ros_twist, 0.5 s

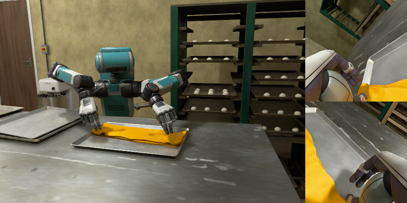R 701 50 60, -13 24 -96, 98 20 -8, 21, tips 15 30 122, 24 66 123, 6 66 123, -9 32 78, -18 32 71. L 770 372 63, 26 36 -90, -88 -29 -37, 22, tips 15 -29 122, 24 -66 123, 6 -66 123, -9 -31 78, -18 -32 70. Camera 1801 401 424, -97 -9 -22, -8 100 -2

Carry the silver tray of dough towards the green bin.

right_twist: {linear: {x: 0.046, y: -0.049, z: 0.009}, angular: {x: -0.02, y: -0.48, z: 0.48}}
right_gripper: {position: 0.021}
right_thumb: {thumb_x: 0.000, thumb_y: 0.000, thumb_z: 0.000}
right_index: {index_x: 0.000, index_y: 0.000, index_z: 0.000}
right_middle: {middle_x: 0.000, middle_y: 0.000, middle_z: 0.000}
right_ring: {ring_x: 0.000, ring_y: 0.000, ring_z: 0.000}
right_little: {little_x: 0.000, little_y: 0.000, little_z: 0.000}
left_twist: {linear: {x: -0.148, y: 0.052, z: 0.023}, angular: {x: 0.00, y: 0.00, z: 0.00}}
left_gripper: {position: 0.022}
left_thumb: {thumb_x: 0.000, thumb_y: 0.000, thumb_z: 0.000}
left_index: {index_x: 0.000, index_y: 0.000, index_z: 0.000}
left_middle: {middle_x: 0.000, middle_y: 0.000, middle_z: 0.000}
left_ring: {ring_x: 0.000, ring_y: 0.000, ring_z: 0.000}
left_little: {little_x: 0.000, little_y: 0.000, little_z: 0.000}
